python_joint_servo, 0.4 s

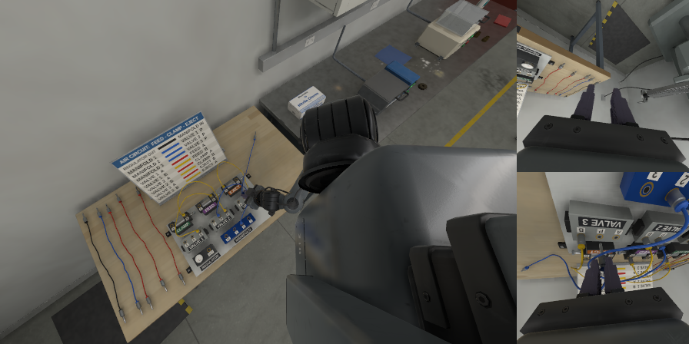R joints -28 39 -51 112 63 -44 36, 236 -295 120, 55 -30 -78, 48 88 0, 12. L joints -48 27 -8 130 10 -38 7, 301 277 215, 68 -1 -73, 18 97 16, 31. Torso joints 738. Base. Head -87 67. Camera 163 -58 966, 2 -39 -92, -100 -5 0
right.servo_j([-0.481, 0.683, -0.899, 1.951, 1.104, -0.768, 0.623])
right.gripper.move(0.012)
left.servo_j([-0.842, 0.472, -0.137, 2.262, 0.176, -0.656, 0.114])
left.gripper.move(0.031)
torso.move(0.738)
base.move(0.000, 0.000, 0.000)
head.move(-1.519, 1.173)

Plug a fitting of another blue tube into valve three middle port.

right.servo_j([-0.473, 0.666, -0.899, 1.903, 1.074, -0.751, 0.658])
right.gripper.move(0.000)
